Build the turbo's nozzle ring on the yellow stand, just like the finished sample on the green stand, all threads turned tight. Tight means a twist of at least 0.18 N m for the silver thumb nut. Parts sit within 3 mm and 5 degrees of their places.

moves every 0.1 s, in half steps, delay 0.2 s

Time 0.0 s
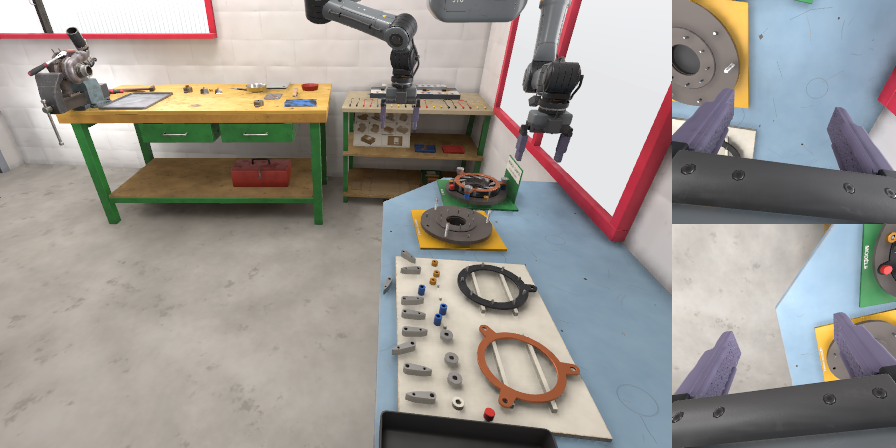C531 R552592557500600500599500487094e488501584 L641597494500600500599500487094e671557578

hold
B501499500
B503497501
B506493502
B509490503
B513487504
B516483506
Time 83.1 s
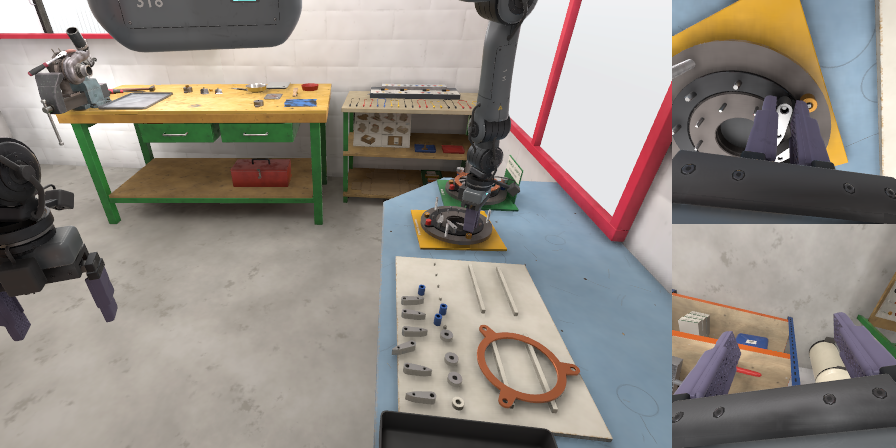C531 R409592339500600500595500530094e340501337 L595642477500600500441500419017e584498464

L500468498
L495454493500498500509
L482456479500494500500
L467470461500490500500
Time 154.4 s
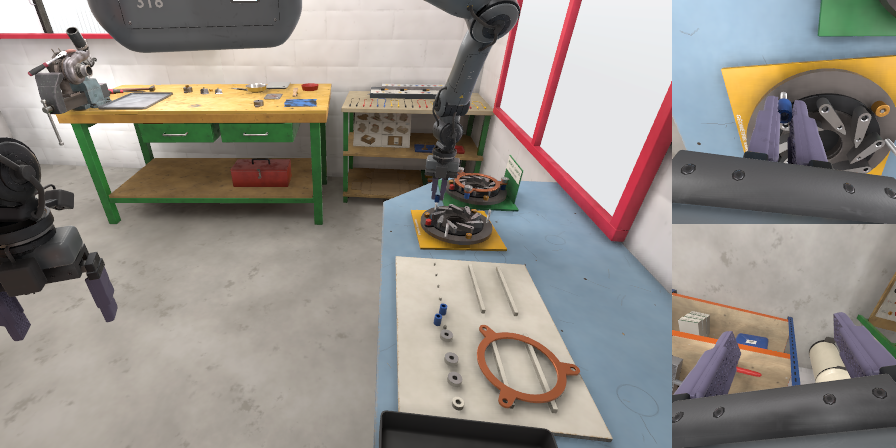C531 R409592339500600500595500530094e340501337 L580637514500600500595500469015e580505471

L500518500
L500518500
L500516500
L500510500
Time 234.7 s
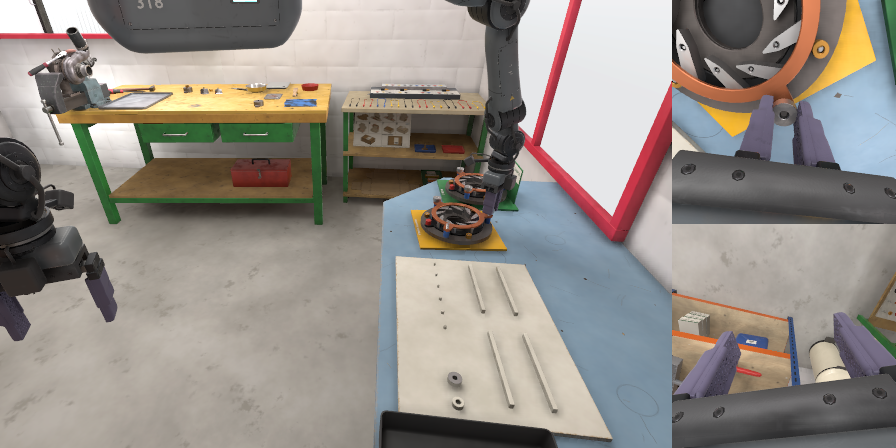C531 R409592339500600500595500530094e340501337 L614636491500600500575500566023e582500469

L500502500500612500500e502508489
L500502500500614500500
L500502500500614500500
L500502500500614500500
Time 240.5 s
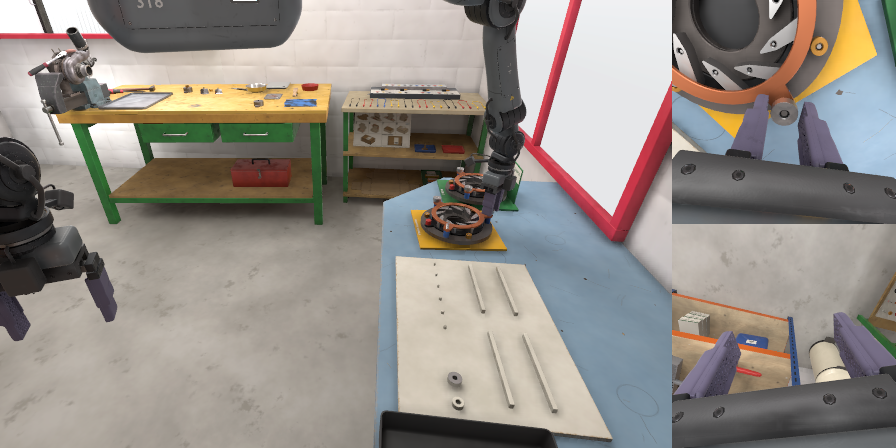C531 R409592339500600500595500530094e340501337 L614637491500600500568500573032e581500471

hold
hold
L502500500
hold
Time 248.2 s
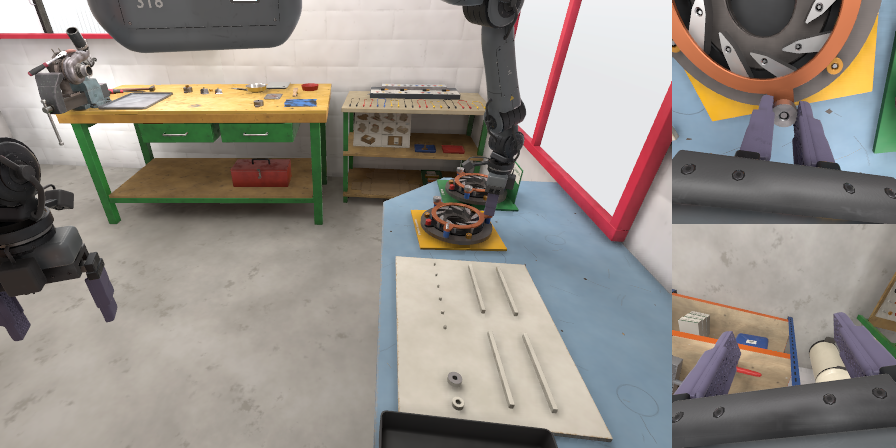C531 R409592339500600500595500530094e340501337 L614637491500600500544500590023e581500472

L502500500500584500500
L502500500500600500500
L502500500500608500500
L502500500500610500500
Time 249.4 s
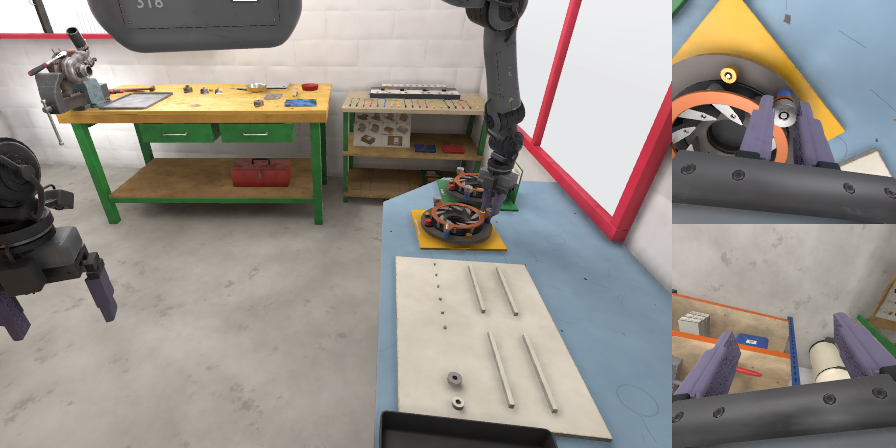C531 R409592339500600500595500530094e340501337 L614637491500600500551500414023e582501469

L500500500500610500500
L500500500500608500500
L500500500500608500500
L500500500500608500500
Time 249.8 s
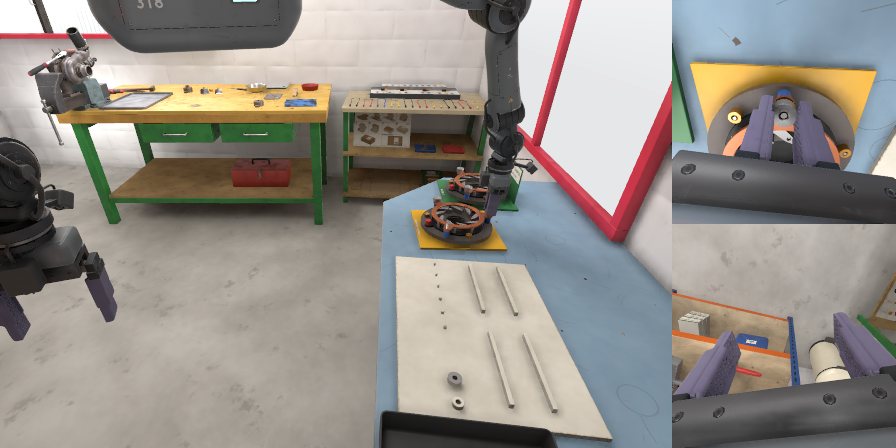C531 R409592339500600500595500530094e340501337 L614637491500600500471500404023e582502467

L500500500500608500500
L500500500500608500500
L500500500500608500500
L500500500500608500500
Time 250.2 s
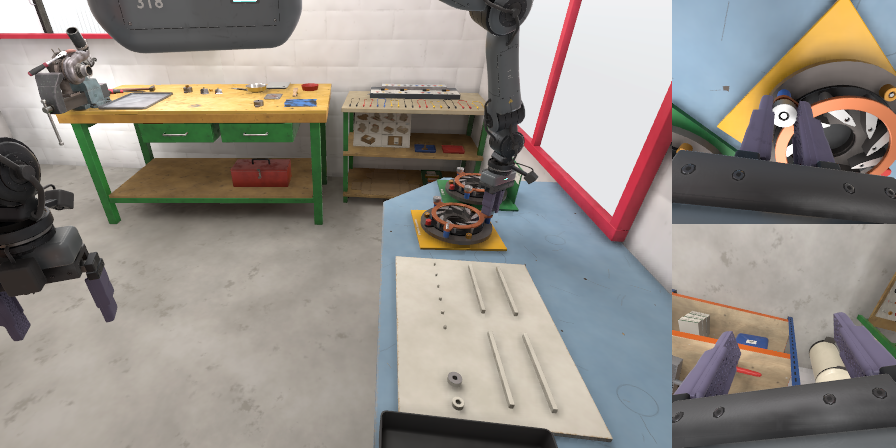C531 R409592339500600500595500530094e340501337 L614637491500600500410500457023e583502466

L500500500500610500500
L500500500500608500500
L500500500500608500500
L500500500500606500500e502508486
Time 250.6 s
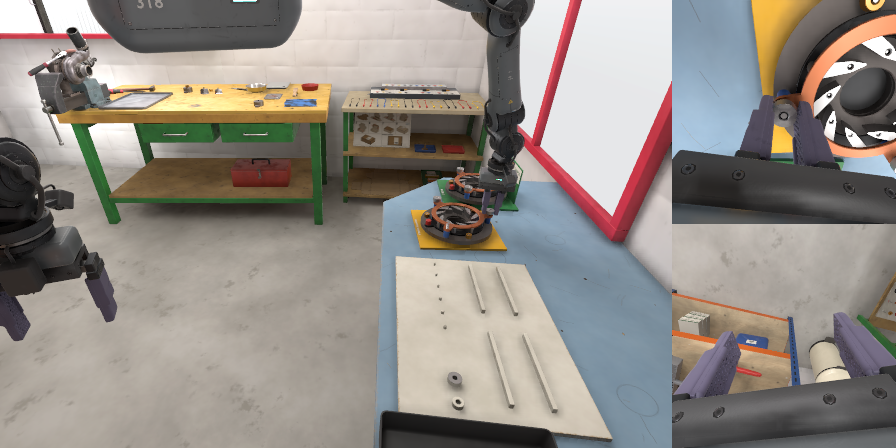C531 R409592339500600500595500530094e340501337 L614637491500600500407500538023e583503465

L502500500500592500500
L502500500500572500510
L502500500500540500509
hold
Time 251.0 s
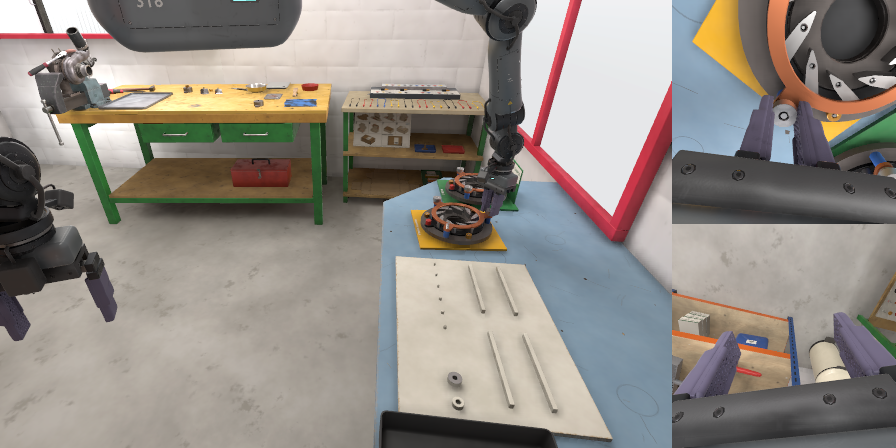C531 R409592339500600500595500530094e340501337 L614637491500600500457500590023e583504462

hold
hold
hold
hold
hold
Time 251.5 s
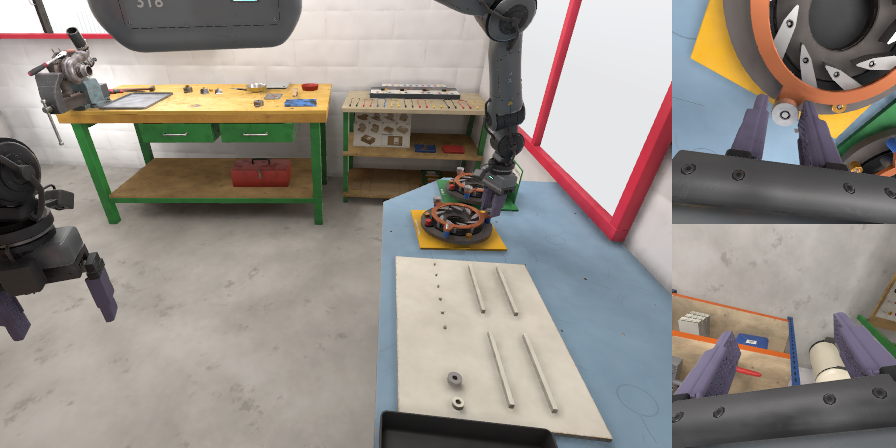C531 R409592339500600500595500530094e340501337 L614637491500600500467500594032e583504462

L498500500500472500500
L500500500500440500500
L500500502500416500500
L500500502500400500500
L500498500500392500500
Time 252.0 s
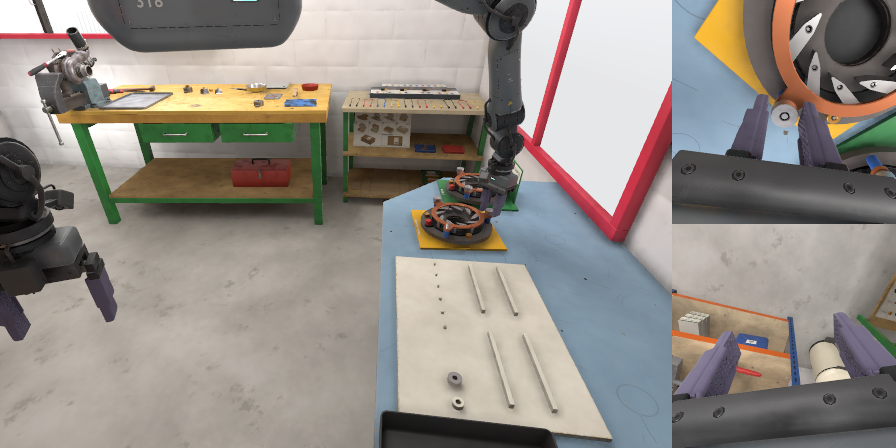C531 R409592339500600500595500530094e340501337 L614637491500600500440500580032e583504462

L500498500500392500500
L500500500500392500500
L498502500500392500500
L500500500500392500500
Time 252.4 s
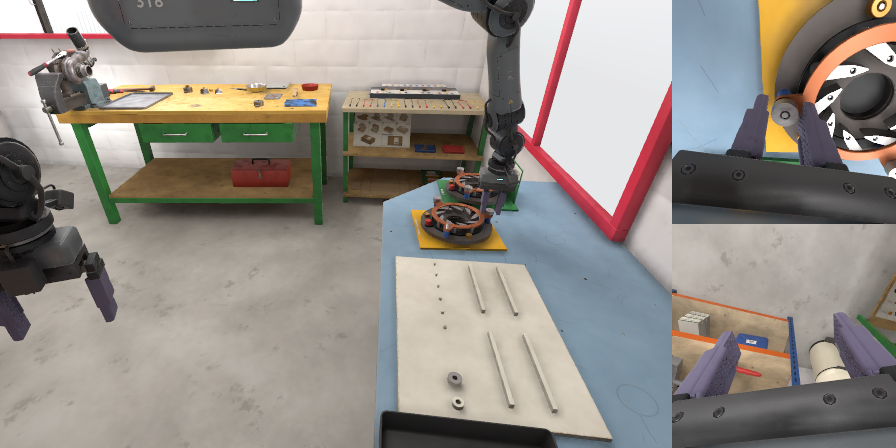C531 R409592339500600500595500530094e340501337 L614637491500600500401500512032e583503465

L500500500500392500500
L500500500500392500500
L500500500500392500500
L500500500502392500500
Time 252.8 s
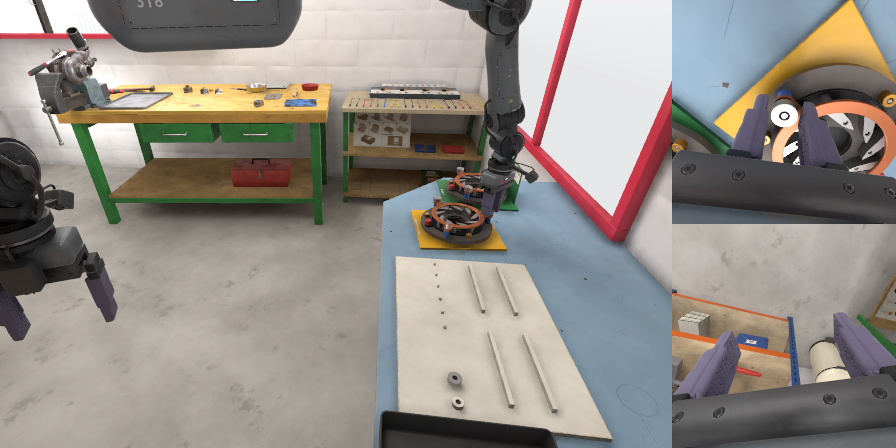C531 R409592339500600500595500530094e340501337 L614637491500600500424500435032e582502466

L500500500502392500500
L500500500500390500500
L500500500500392500500
L500500500500392500500
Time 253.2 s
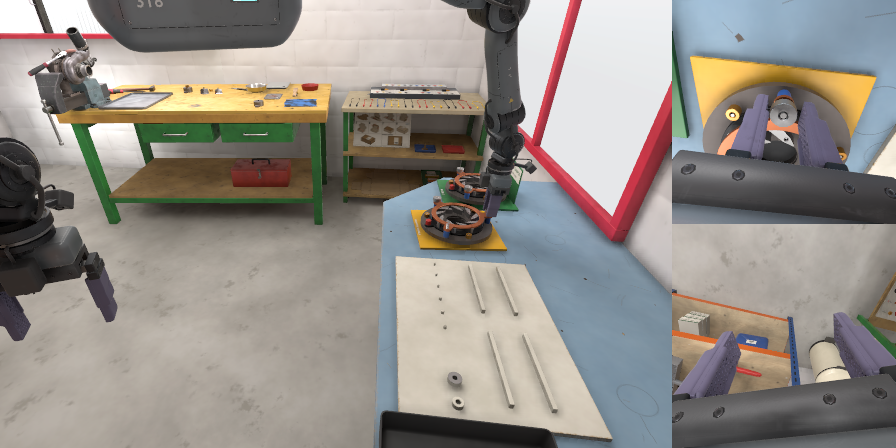C531 R409592339500600500595500530094e340501337 L614637491500600500497500400032e582501468

L500500500500392500500e500500500
L500500500500392500500
L502500500500392500500
L500498502500392500500
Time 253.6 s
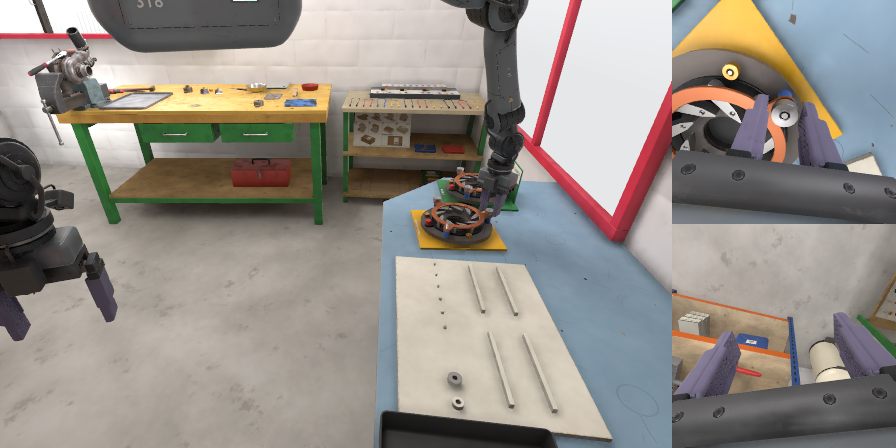C531 R409592339500600500595500530094e340501337 L614637491500600500572500430032e582501469

L500500500500392500500
L500500500500390500500
L500500498500390500500
L500500500500392500500
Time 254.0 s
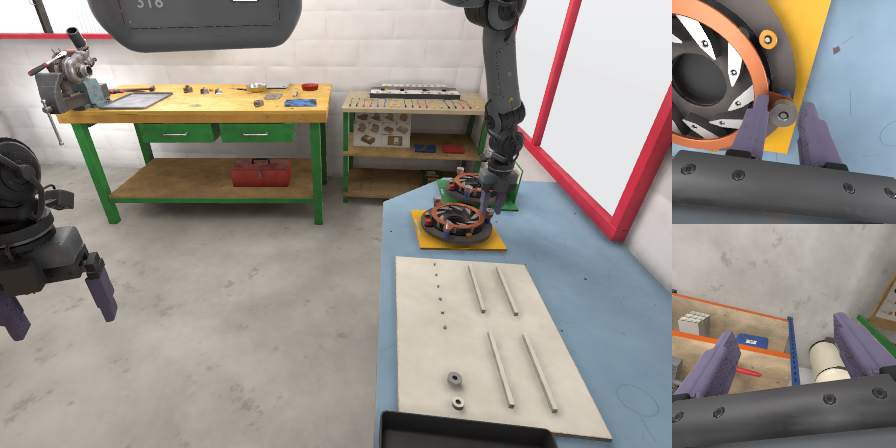C531 R409592339500600500595500530094e340501337 L614637491500600500600500506032e581501470

L500500500500396500500
L500500500500410500500
L500500500500430500468
L500500500500460500500
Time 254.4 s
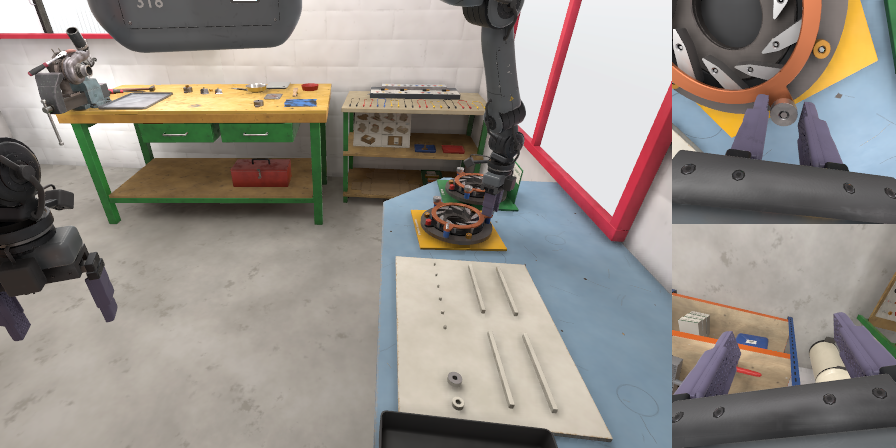C531 R409592339500600500595500530094e340501337 L614637491500600500565500576032e581500472

hold
hold
L500500500500500500500
hold
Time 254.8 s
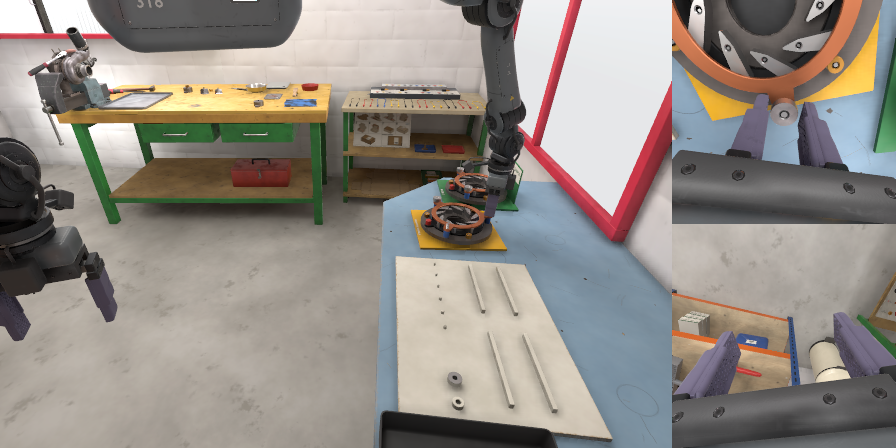C531 R409592339500600500595500530094e340501337 L614637491500600500544500590028e581500472

hold
hold
L500500500500528500500
L500500500500560500500
L500500500500584500500
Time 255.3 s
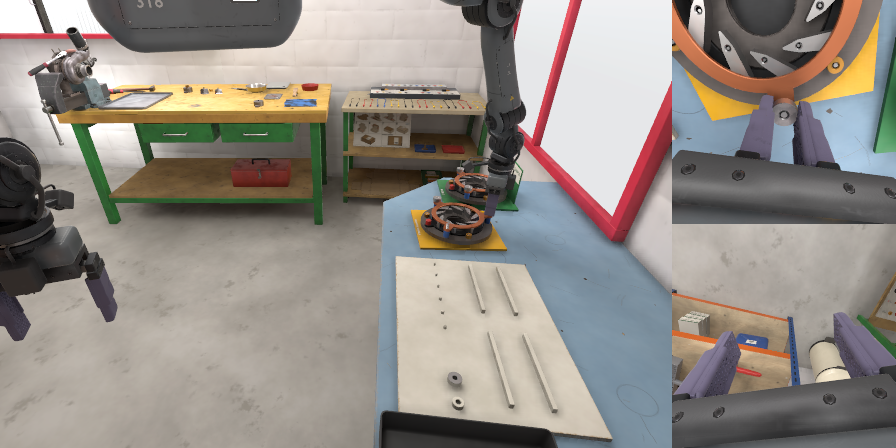C531 R409592339500600500595500530094e340501337 L614637491500600500546500589023e581500472

L500500500500600500500
L500500500500608500500
L500500500500610500500
L500500502500608500500e504504487
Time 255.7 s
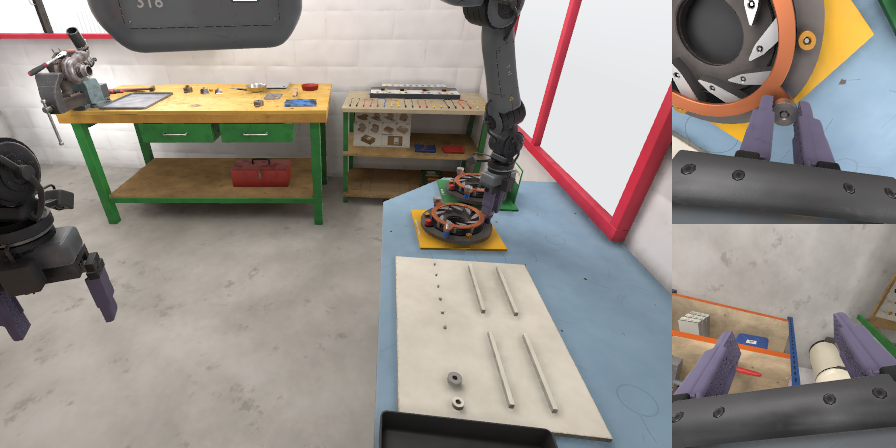C531 R409592339500600500595500530094e340501337 L614637491500600500591500540023e581500471

L500500502500608500500
L500500502500608500500
L502500502500608500500
L502500502500608500500
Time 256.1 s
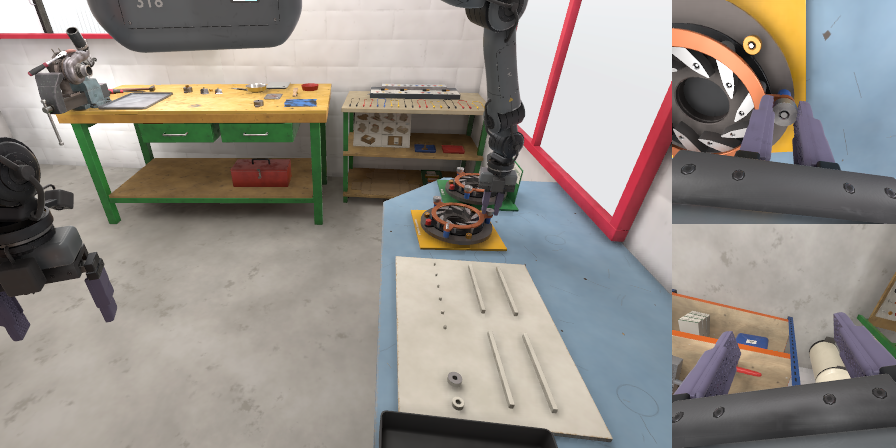C531 R409592339500600500595500530094e340501337 L614637491500600500591500460023e582501469

L502500502500608500500
L502500500500608500500
L502500500500608500500
L502500500500608498500
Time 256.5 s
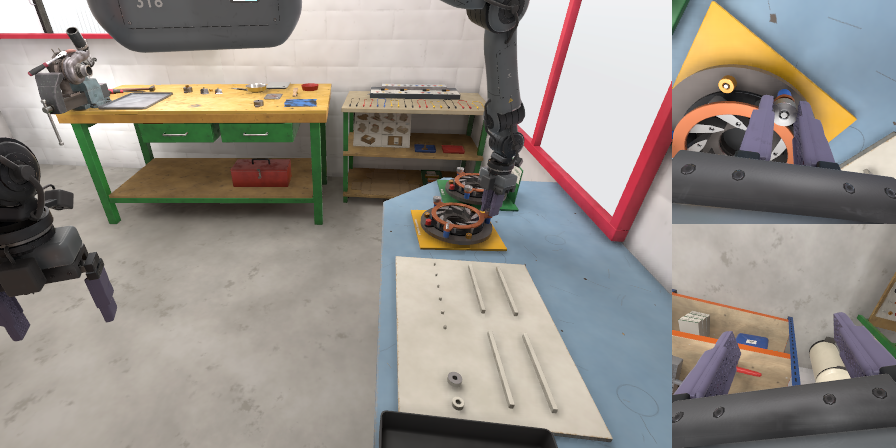C531 R409592339500600500595500530094e340501337 L614637491500600500532500405023e582501468

L502500500500608498500
L502500500500610500500
L502500500500610500500
L502500500500608500500
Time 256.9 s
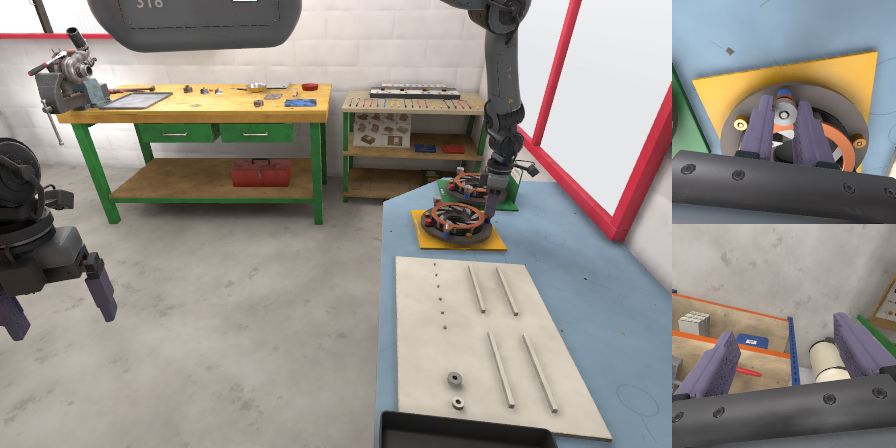C531 R409592339500600500595500530094e340501337 L614637491500600500452500412023e582502467

L502500500500608500500
L502500498500608500500
L502500498500608500500
L502500498500608500500e504508485
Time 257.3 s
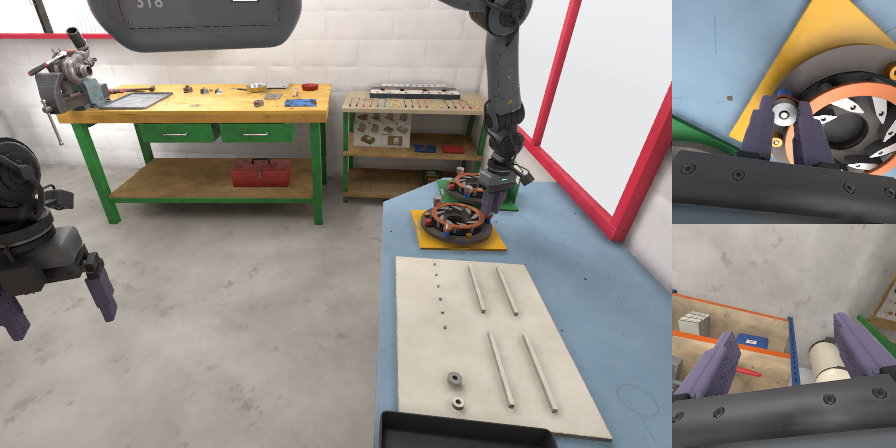C531 R409592339500600500595500530094e340501337 L614638492500600500403500476023e582502466

L500500498500608500500
L500500498500610500500
L500500498500606500500
L500500498500590500500
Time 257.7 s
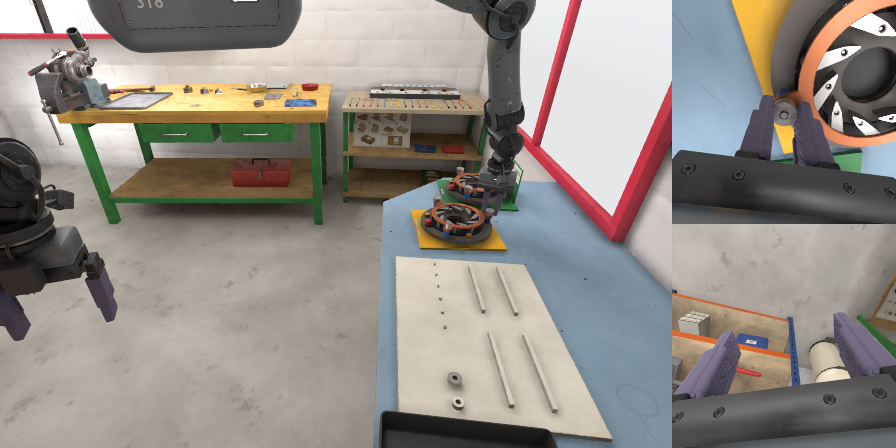C531 R409592339500600500595500530094e340501337 L614638492500600500417500556023e583503463

L500500498500570500510
L500500500500540500509
L500500500500514500500
hold
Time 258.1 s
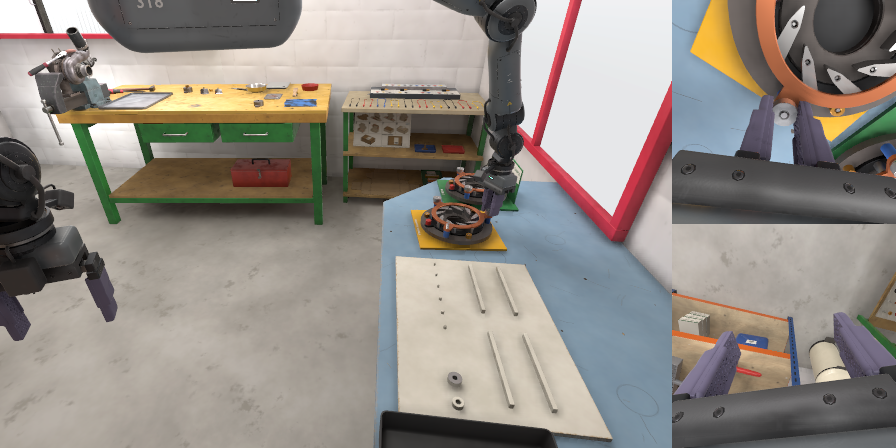C531 R409592339500600500595500530094e340501337 L614638491500600500465500593023e583504462

hold
hold
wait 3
L500500500500470500500
L500500500500440500500
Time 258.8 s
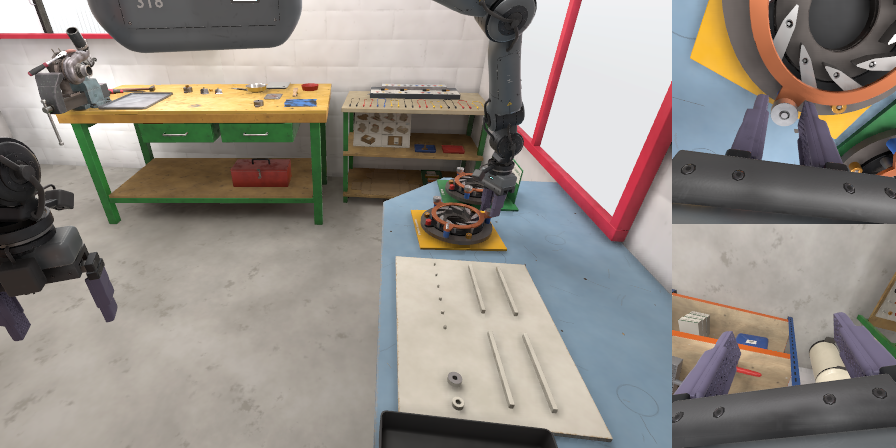C531 R409592339500600500595500530094e340501337 L614638491500600500467500594032e583504462

L500500500500416500500
L500500500500400500500
L500500500500392500500
L500500500500392500500
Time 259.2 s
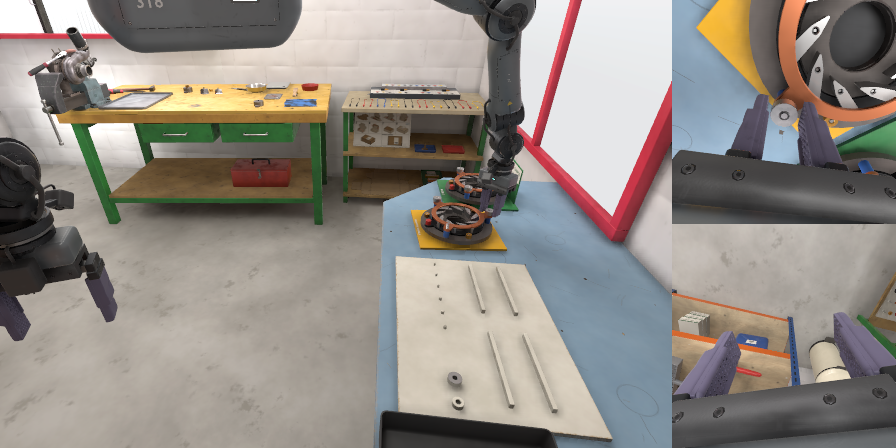C531 R409592339500600500595500530094e340501337 L614638491500600500433500574032e583504463

L500500500500392500500
L500500500500392500500
L500500500500392500500
L500500500500392500500
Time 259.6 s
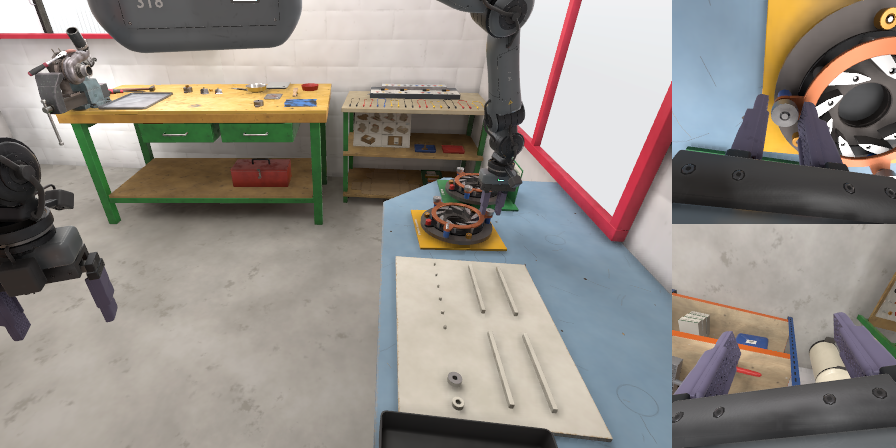C531 R409592339500600500595500530094e340501337 L614638491500600500400500501032e583503465

L500500500500392500500
L500500500500392500500
L500500500500392500500
L500500500500392500500
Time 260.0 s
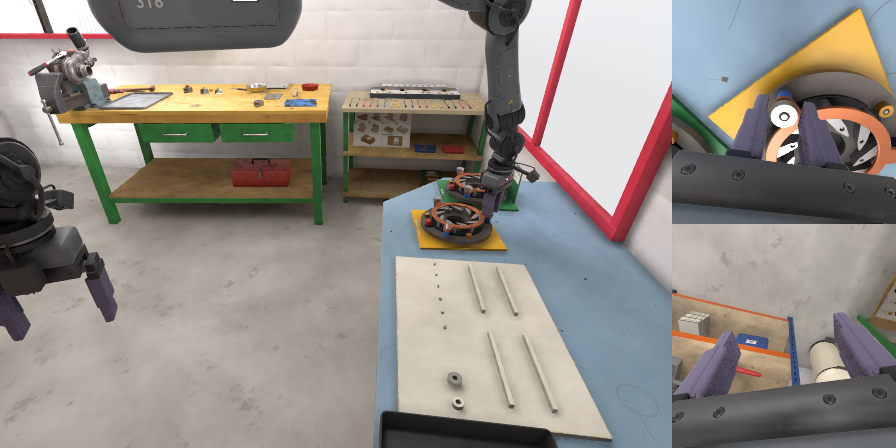C531 R409592339500600500595500530094e340501337 L614638491500600500432500427032e582502467

L500500500500392500500
L500500500500392500500
L500500500500392500500
L500500500500392500500
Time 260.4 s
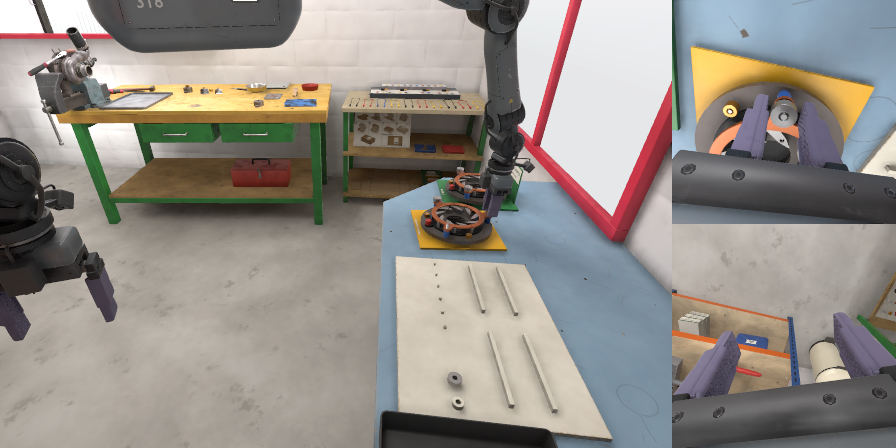C531 R409592339500600500595500530094e340501337 L614638491500600500508500400032e582502468

L500500500500392500500e500498498
L500500500500392500500
L500500498500392500500
L498500502500390502500
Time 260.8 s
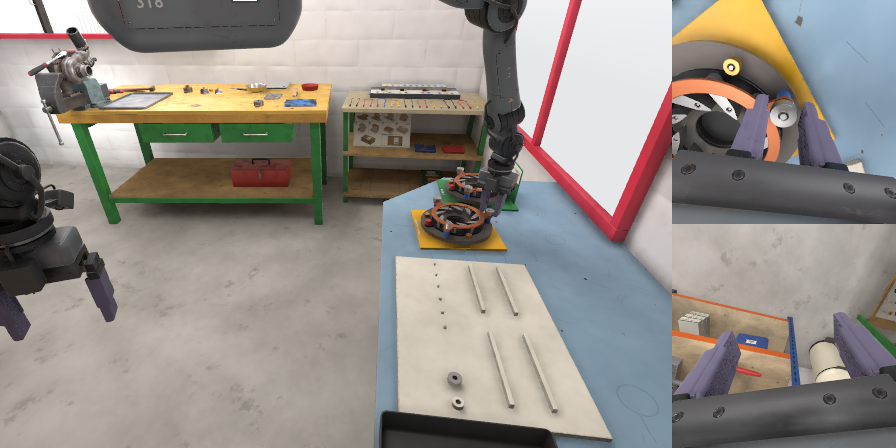C531 R409592339500600500595500530094e340501337 L614638492500600500579500439032e581502469

L500500500500392500500
L500500500502392500500
L500500500500392500500
L500498500500394500500
